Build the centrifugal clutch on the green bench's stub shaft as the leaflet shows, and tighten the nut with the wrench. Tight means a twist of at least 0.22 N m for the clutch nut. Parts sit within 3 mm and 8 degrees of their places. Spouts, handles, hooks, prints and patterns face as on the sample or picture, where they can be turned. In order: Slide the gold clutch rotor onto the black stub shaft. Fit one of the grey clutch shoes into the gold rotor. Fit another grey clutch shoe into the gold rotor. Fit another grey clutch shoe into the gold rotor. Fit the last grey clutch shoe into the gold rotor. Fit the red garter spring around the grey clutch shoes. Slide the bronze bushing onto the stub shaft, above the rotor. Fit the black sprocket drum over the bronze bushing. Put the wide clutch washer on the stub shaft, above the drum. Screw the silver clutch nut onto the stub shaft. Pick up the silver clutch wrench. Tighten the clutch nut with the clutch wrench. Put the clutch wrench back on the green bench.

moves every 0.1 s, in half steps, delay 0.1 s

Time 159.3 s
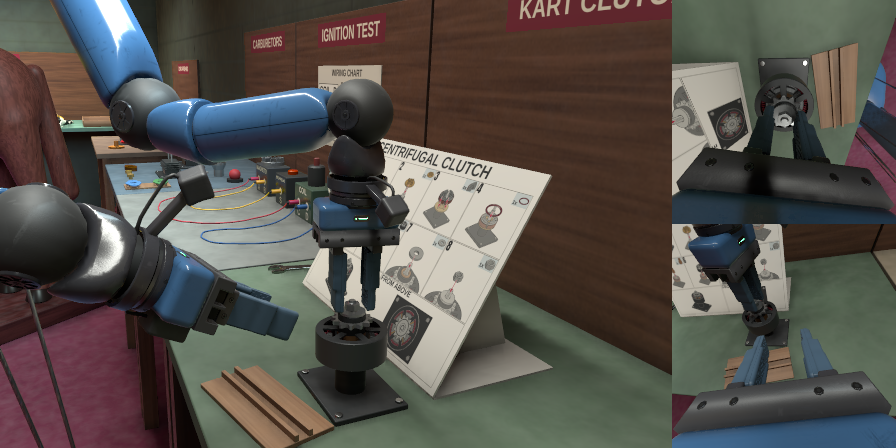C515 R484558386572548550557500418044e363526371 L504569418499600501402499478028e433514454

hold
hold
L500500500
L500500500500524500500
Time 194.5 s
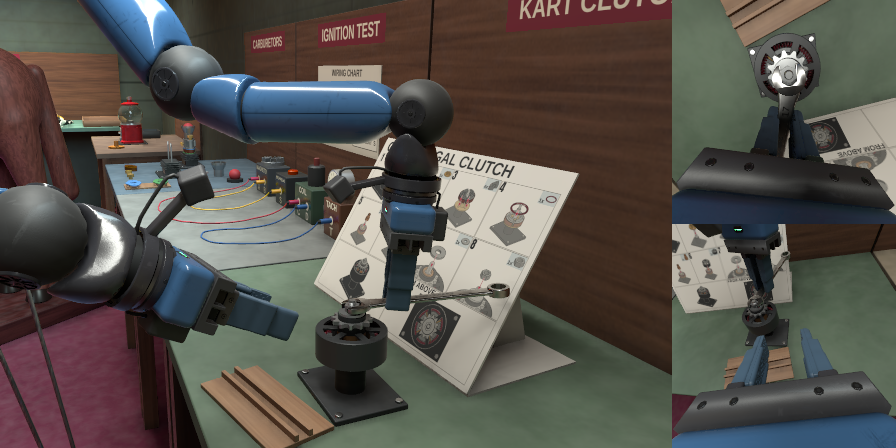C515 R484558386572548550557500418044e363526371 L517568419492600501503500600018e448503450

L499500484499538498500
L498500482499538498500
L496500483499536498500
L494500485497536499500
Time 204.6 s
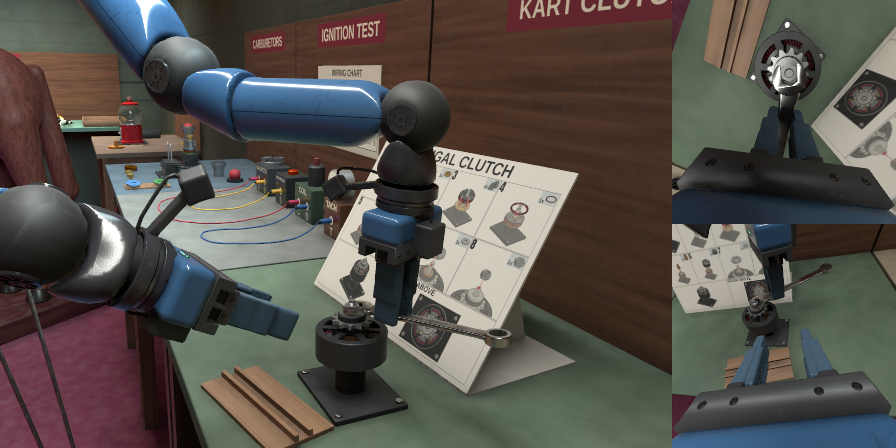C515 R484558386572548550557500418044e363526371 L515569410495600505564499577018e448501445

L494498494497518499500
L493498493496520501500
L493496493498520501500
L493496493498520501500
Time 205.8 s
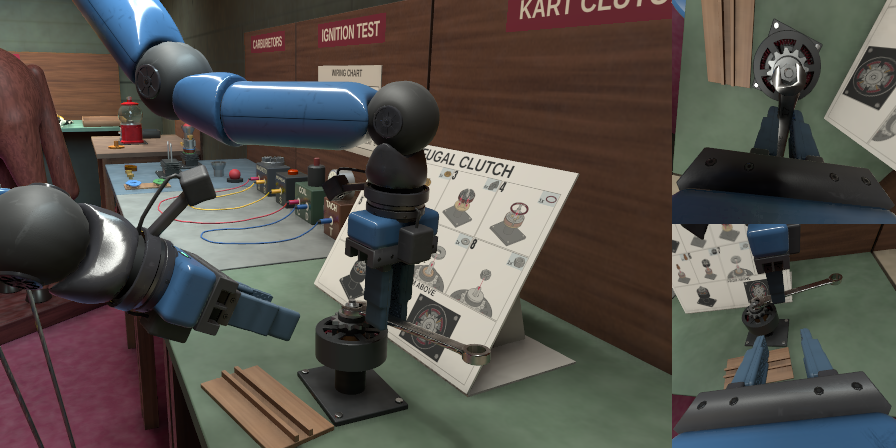C515 R484558386572548550557500418044e363526371 L513569408497600506581499558018e445503444

L491496494498522501500
L491496494498522501500
L491498494498520501500
L491498494498520501500
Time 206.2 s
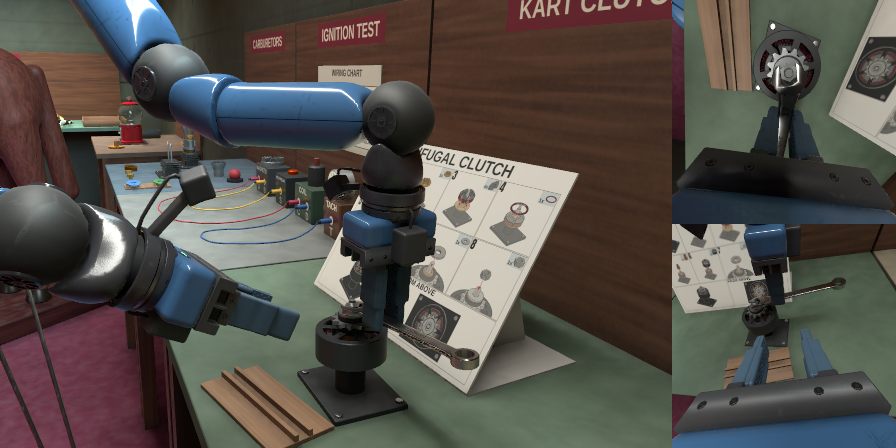C515 R484558386572548550557500418044e363526371 L512569407498600506586499551018e444503444

L491498494498522501500
L489498495498522501500
L489498495498522501500
L489498495498522501500
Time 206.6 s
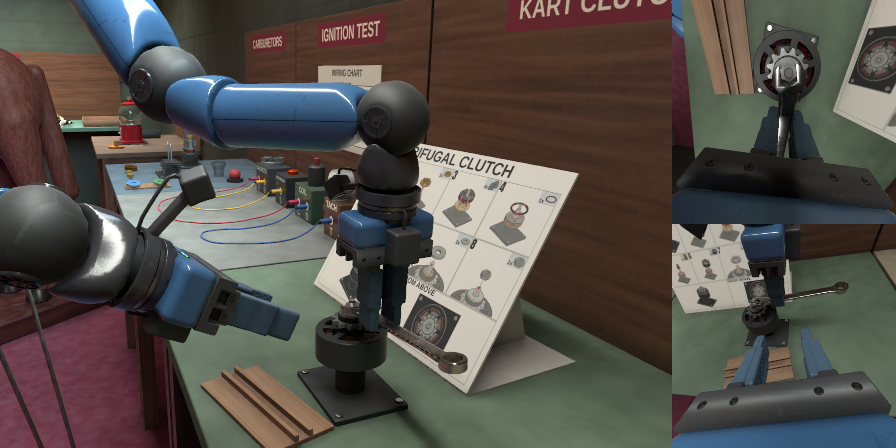C515 R484558386572548550557500418044e363526371 L511569406498600506590499543018e443504444

L489498495498522501500
L489498495498522501500
L489498495498522501500
L489498495498522501500
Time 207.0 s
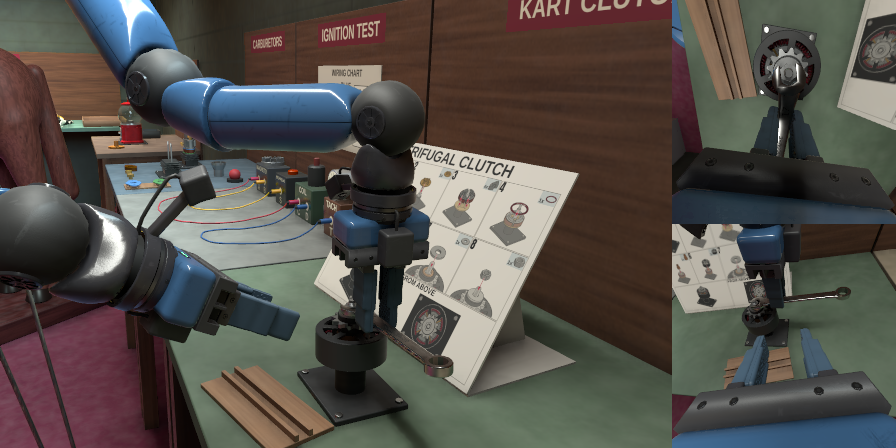C515 R484558386572548550557500418044e363526371 L510569406499600507594499535018e442505444

L489498495498522501500
L489498495498524501500
L488498496499524503500
L488498496499524503500
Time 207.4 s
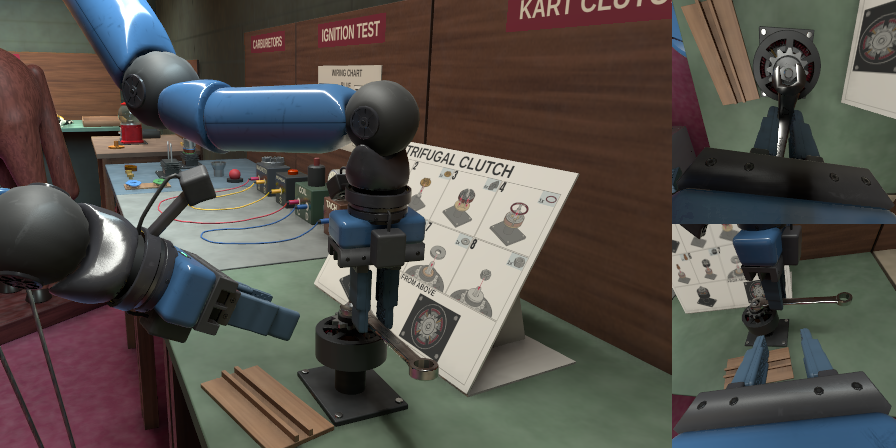C515 R484558386572548550557500418044e363526371 L509569405499600507597499526018e441506444

L488498496498524501500
L488498496498522501500
L488498496499522503500
L488498496499526503500
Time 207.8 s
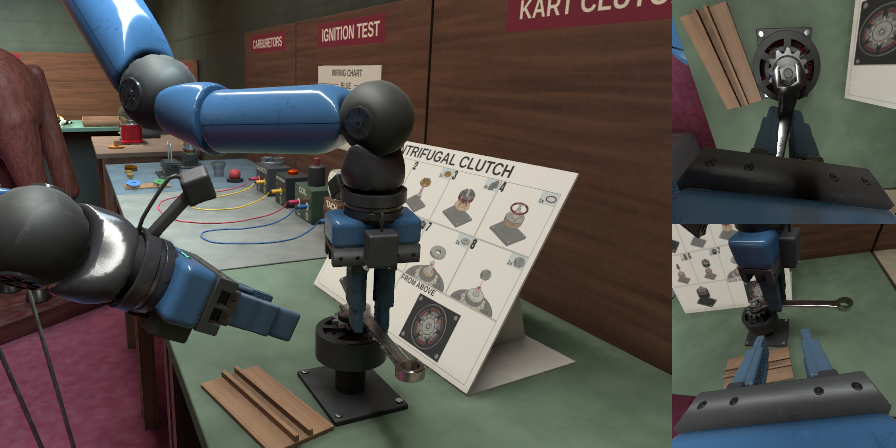C515 R484558386572548550557500418044e363526371 L508569405500600507598499520019e440506444

L497496499500500500500
hold
hold
hold
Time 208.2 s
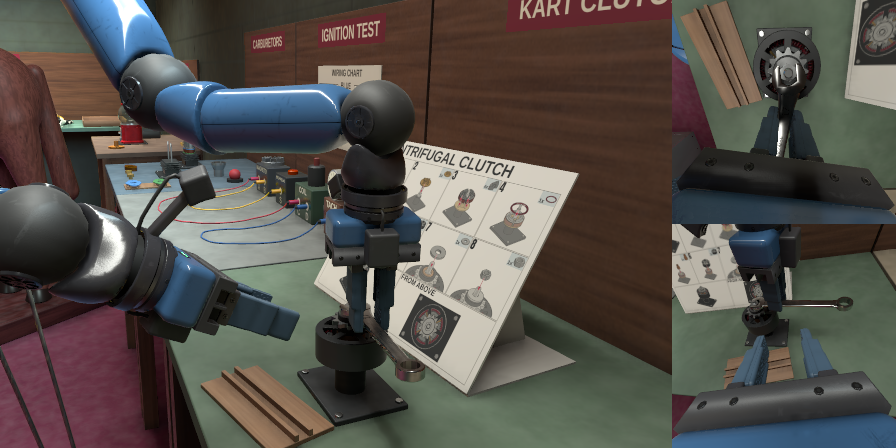C515 R484558386572548550557500418044e363526371 L508569405500600506598499521018e441506444

hold
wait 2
L496498501500506500500
L493496500501510502500
L491496501501512502500
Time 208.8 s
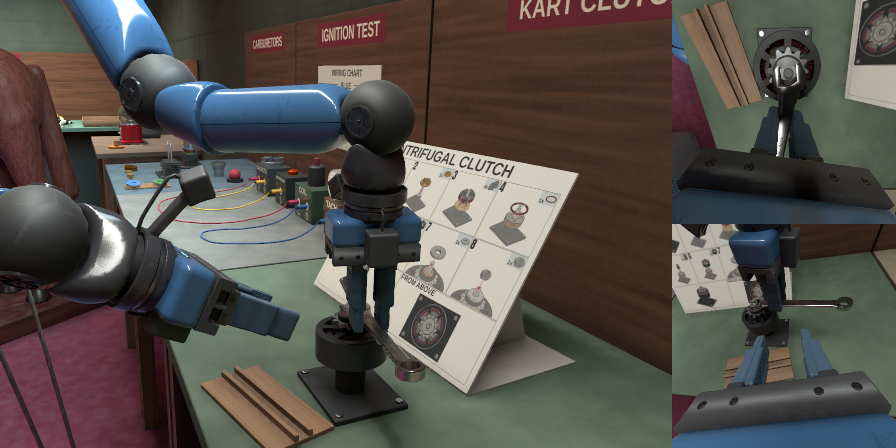C515 R484558386572548550557500418044e363526371 L508569405500600506598499521018e440506444

L490496500501516502500
L488496501501520502500
L487496499501522502500
L496496501500500500500
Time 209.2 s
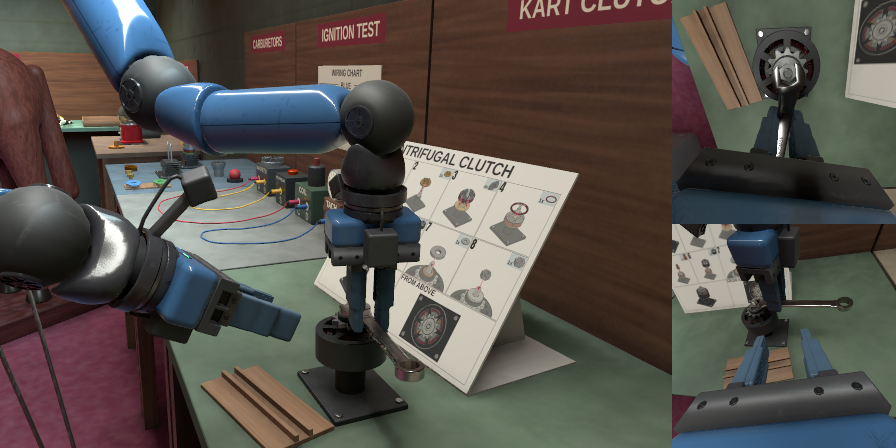C515 R485558386572548550557500418044e363526371 L508569405500600506598499519019e440507444

hold
hold
hold
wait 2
L496496501501502502500
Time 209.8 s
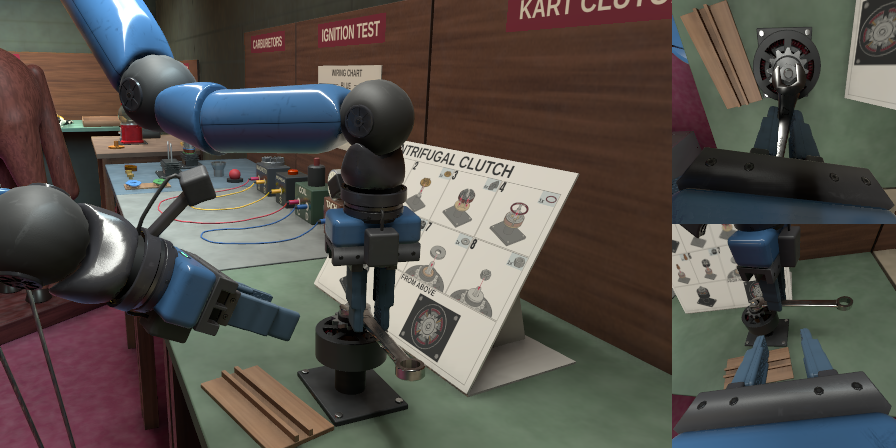C515 R484558386572548550557500418044e363526371 L508569405500600506598499521018e440507444

L498496501501500502500
L501496494
L505496487503500501500
L512496478501500502500
L516492470
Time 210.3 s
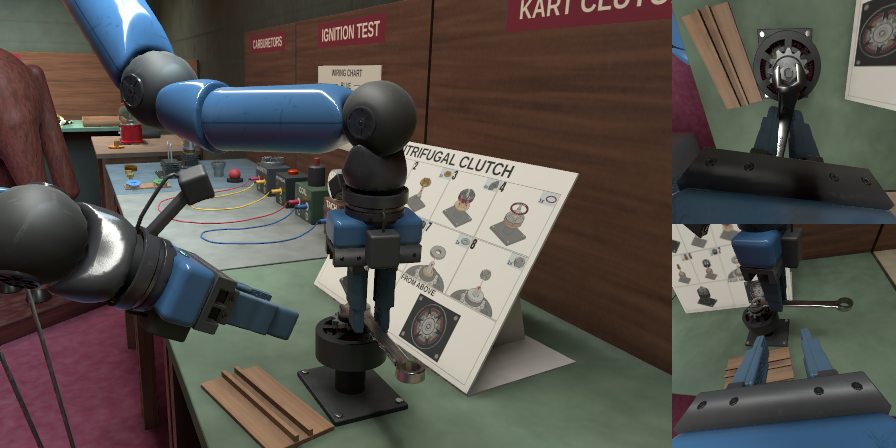C515 R484558386572548550557499418044e363526371 L508569404499600507598500521018e443503442

L511482481
L502468499499496498500
L493450522496488498500
L486442543496478498500
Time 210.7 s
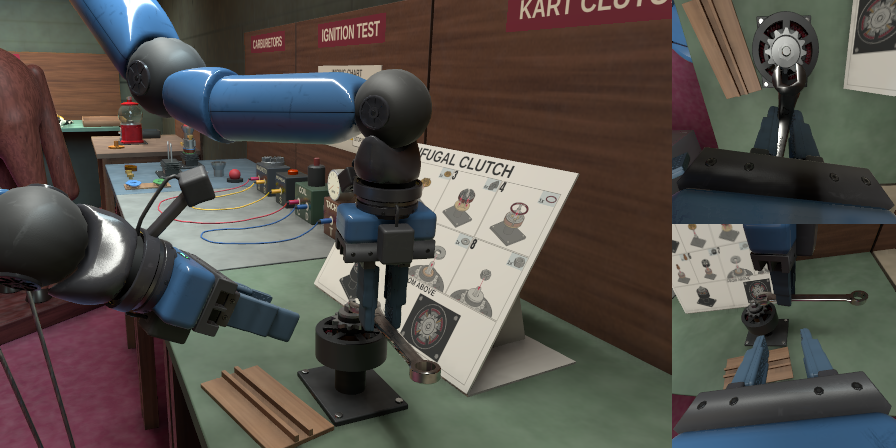C515 R484558385572548550557500418044e363526371 L510564401499600507597500523018e443504442

L475454567496468498500
L466474586494462499500
L457494594494460499500
L455506593496462498500
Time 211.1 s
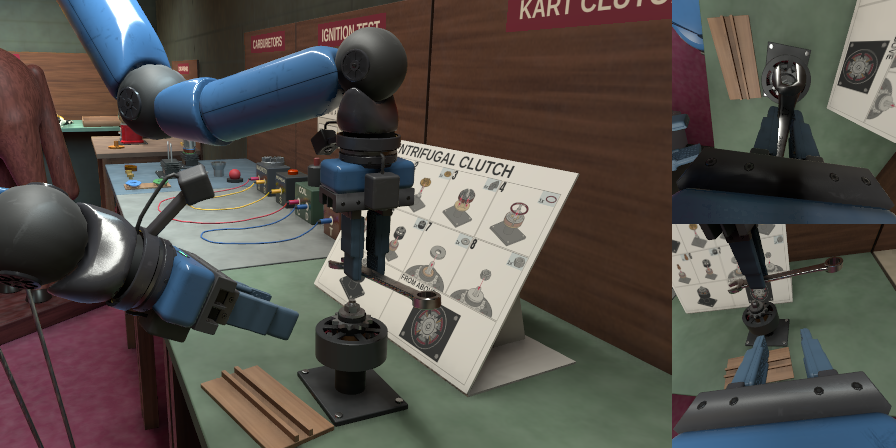C515 R484558386572548550557500418044e363526371 L504555417500600502589499546018e433514454

L452514593496464498500
L452518593498464497500
L452520593498466497500
L450518594499466498500
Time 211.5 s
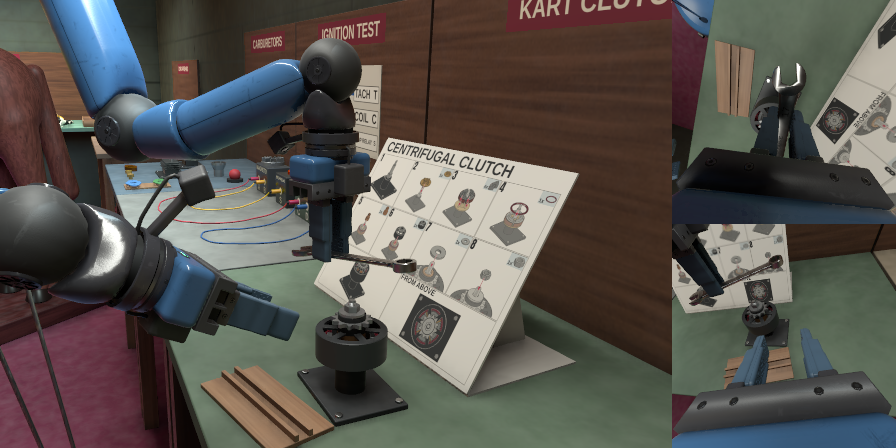C515 R484558386572548550557500418044e363526371 L494558437502600499572499569018e418522466

L450516594500466500500
L450512594500466500500
L451510591500468500500
L449510592500468500500
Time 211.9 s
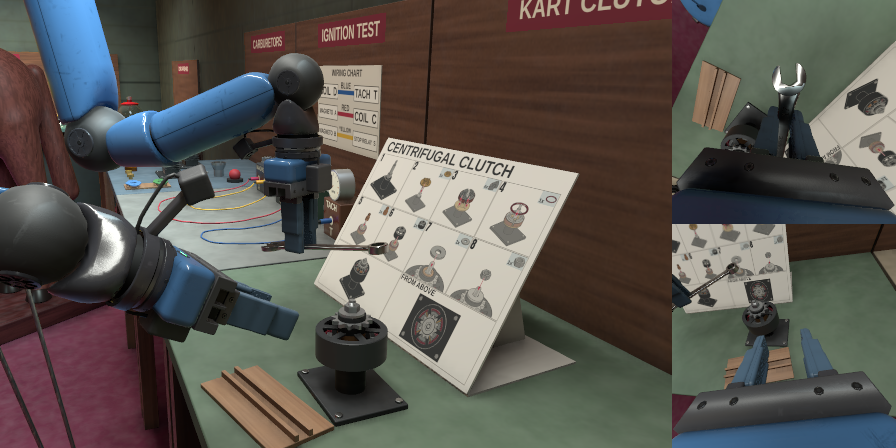C515 R484558386572548550557500418044e363526371 L483562458503600499552499585018e404526473

L450508594503466501500
L450508594503466501500
L450508594501468502500
L451508596501468502500
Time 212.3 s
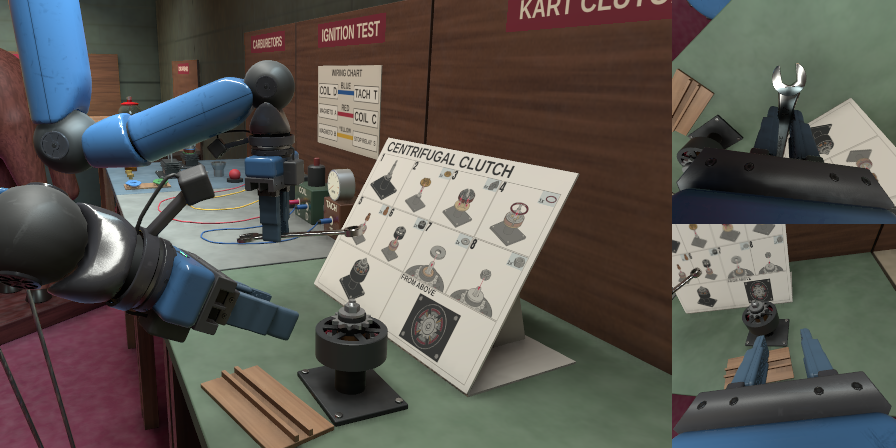C515 R484558386572548550557500418044e363526371 L472564479503600500529499596018e392526475

L454508596501466502500
L457510597501466502500
L462514598501468502500
L468518599502470503500
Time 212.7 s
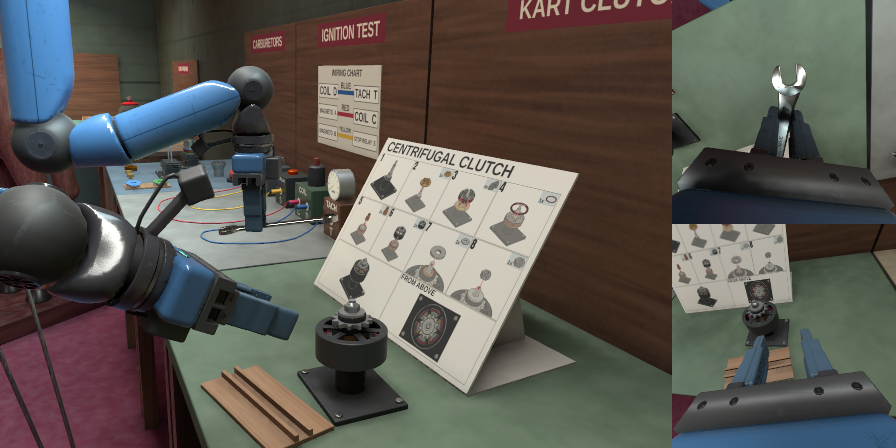C515 R484558386572548550557500418044e363526371 L462566500502600500504500600018e388526473

L484526598502472503500
L502534595501476504500
L529544586501482504500
L552550573501490504500
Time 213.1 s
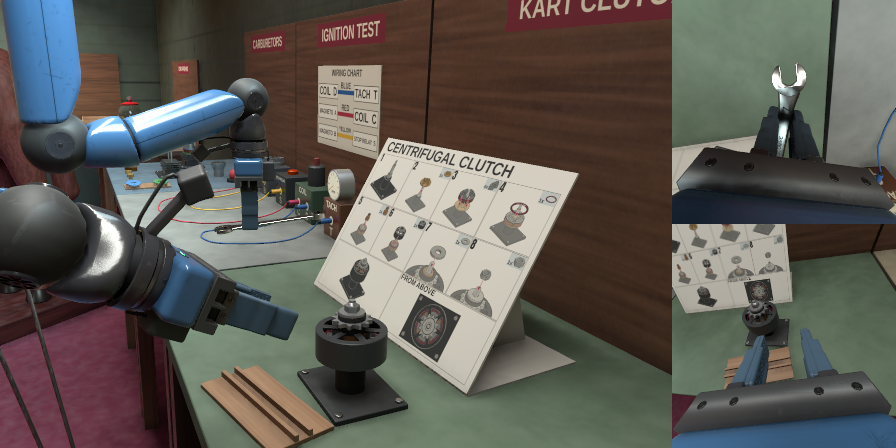C515 R484558386572548550557500418044e363526371 L459572520499600500483500599018e396526478

L567554561501496504500
L575554551501500504500
L575554543501502504500
L568552536499502503500
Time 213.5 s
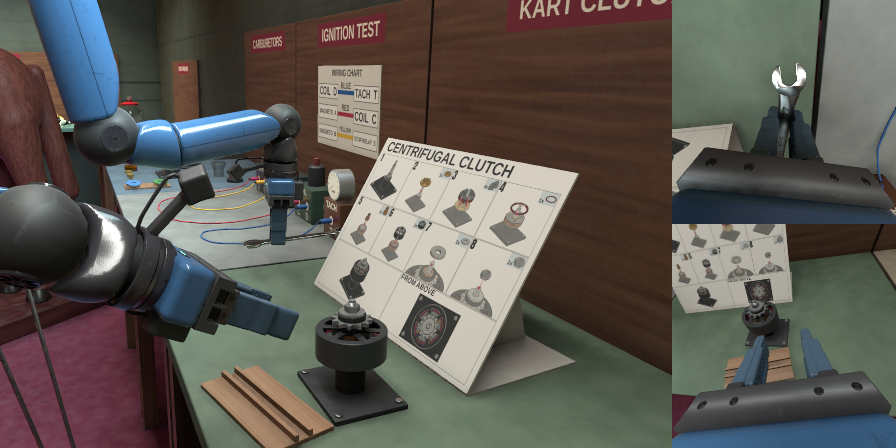C515 R484558386572548550557500418044e363526371 L473585533495600500480499598018e413523489

L547546524
L527534511500502500500
L512518504
hold
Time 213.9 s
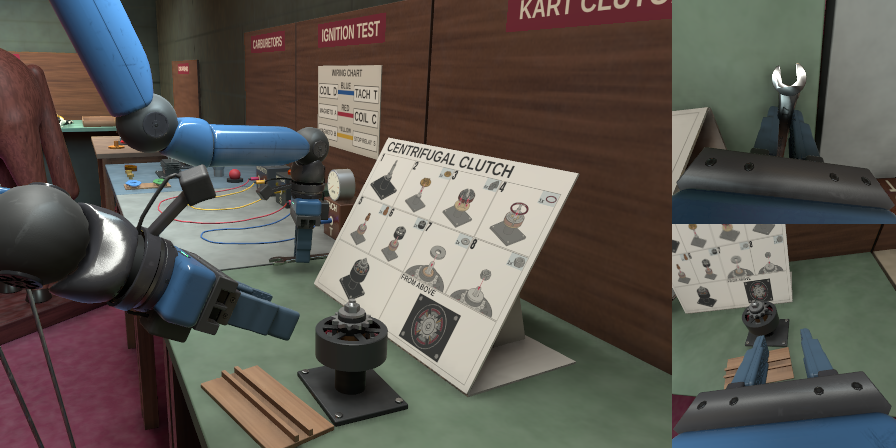C515 R484558386572548549557500418044e363526371 L482594538493600499481500598018e421520494

hold
hold
hold
hold
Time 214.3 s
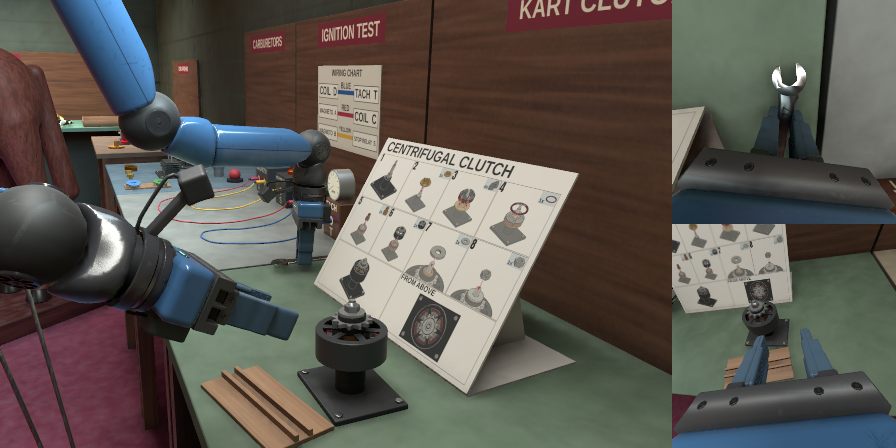C515 R484558386572548550557500418044e363526371 L482594537493600499481500598018e421520494

L503498501
hold
hold
hold
L493508497
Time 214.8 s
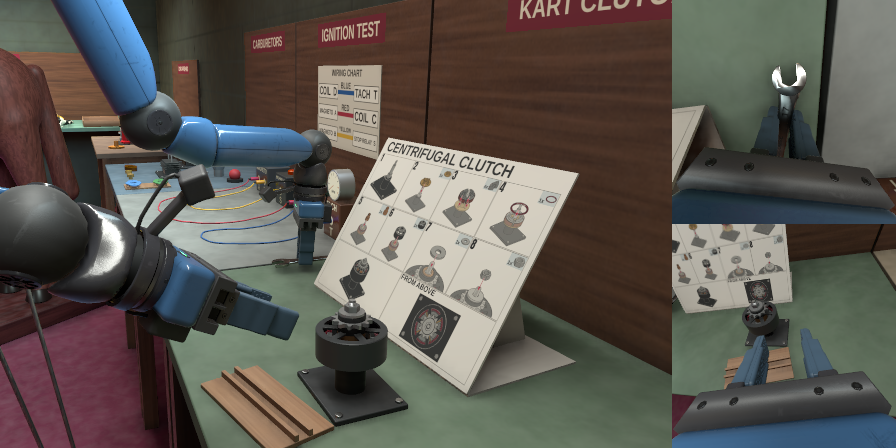C515 R484558386572548550557500418044e363526371 L482594538493600499481500598018e421519494

L488516493500498500500
L489514495
L496508498
L500504500
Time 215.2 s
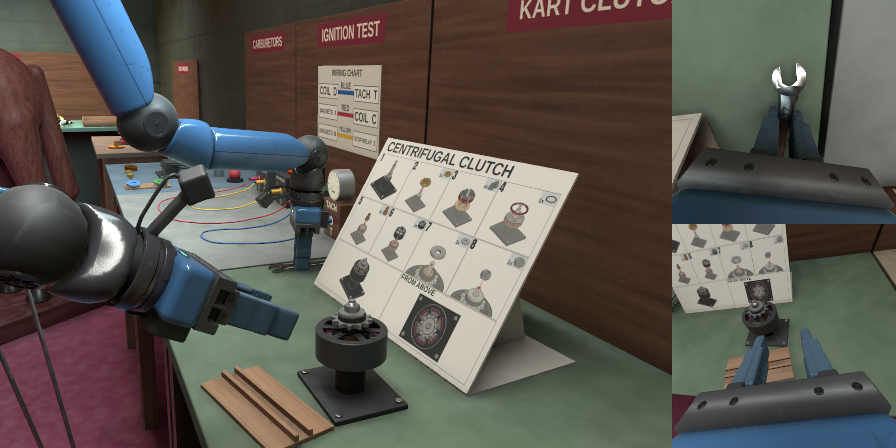C515 R484558386572548550557500418044e363526371 L481597537493600499481500598018e420520494

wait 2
L501502502501500497510
L501502502501500497508
L500502500
hold
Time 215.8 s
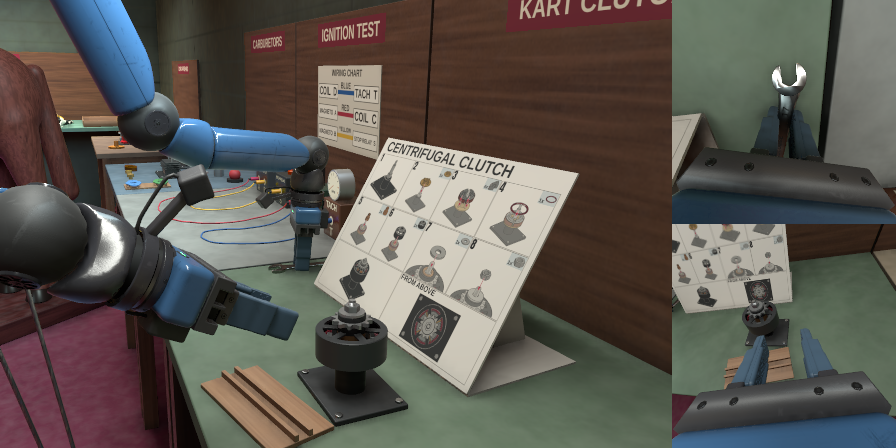C515 R484558386572548550557500418044e363526371 L481597537493600499481500598018e421520494

hold
hold
L500492500
L500480500
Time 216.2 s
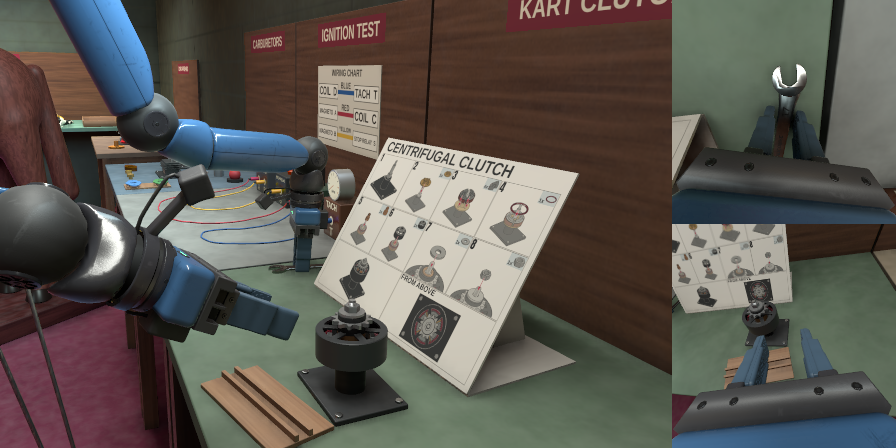C515 R484558386572548550557500418044e363526371 L481597537494600499481500598026e420520494

L494466499
L486450497
L472440495
L457438493
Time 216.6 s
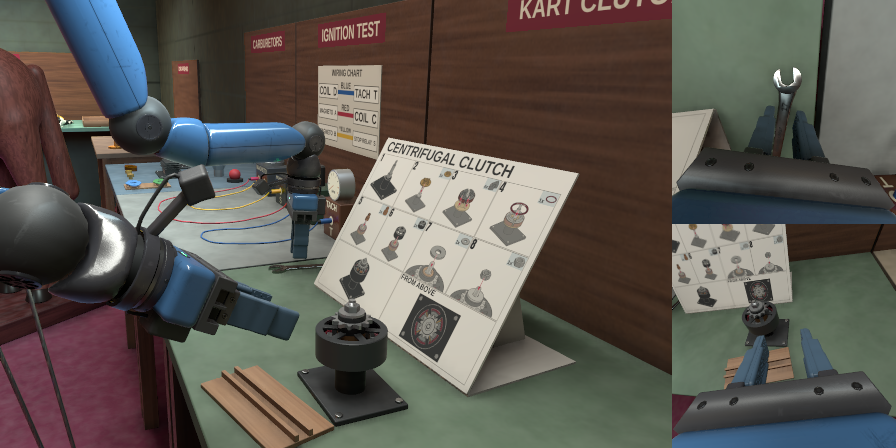C515 R484558386572548550557500418044e363526371 L478587536494600499481500598026e416522491

L450446490
L457460490
L471476493
L487490499
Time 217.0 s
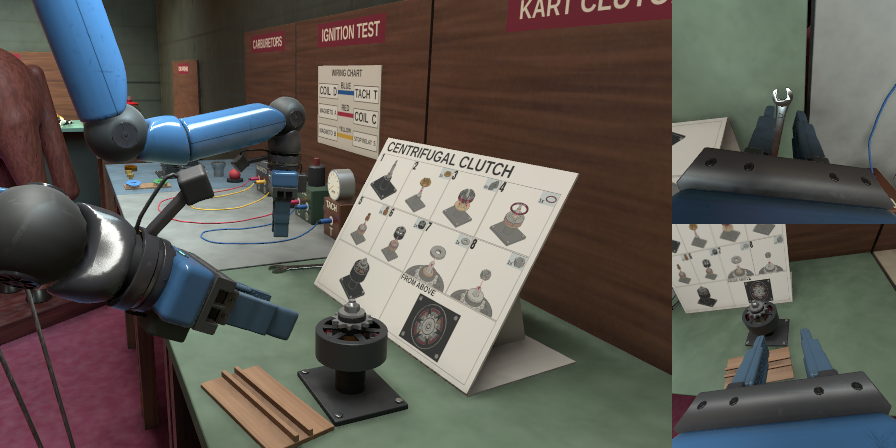C515 R484558386572548550557500418044e363526371 L469577534494600499481500598026e409524487

hold
hold
hold
hold
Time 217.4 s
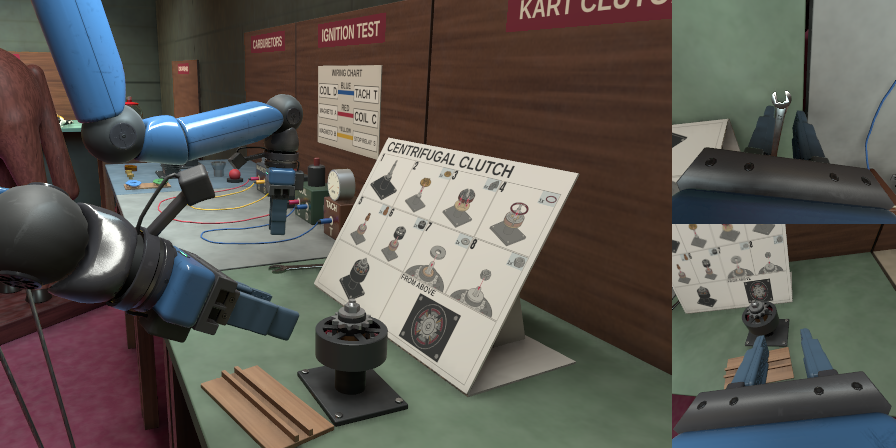C515 R484558386572548550557500418044e363526371 L469577534494600499481500598026e409524487

hold
hold
hold
hold
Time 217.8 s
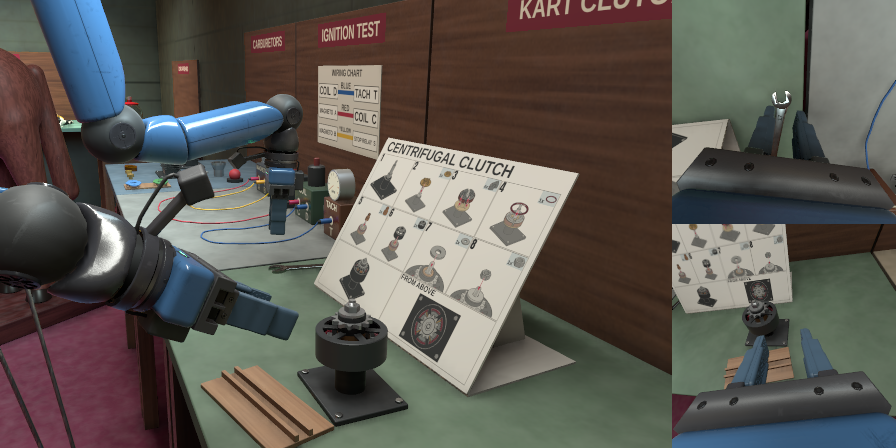C515 R484558386572548550557500418044e363526371 L469577534494600499481500598026e409524487

hold
hold
hold
hold
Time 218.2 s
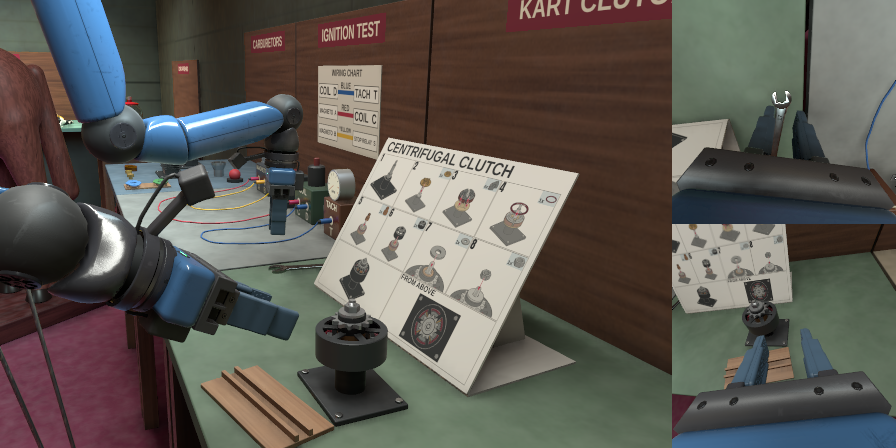C515 R484558386572548550557500418044e363526371 L469577534494600499481500598026e409524487

hold
hold
hold
hold
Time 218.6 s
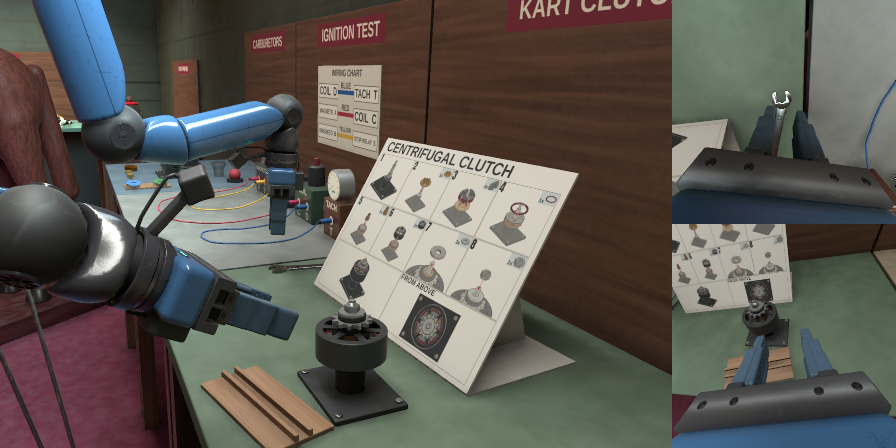C515 R484558386572548550557500418044e363526371 L469577534494600499481500598026e409524487

done
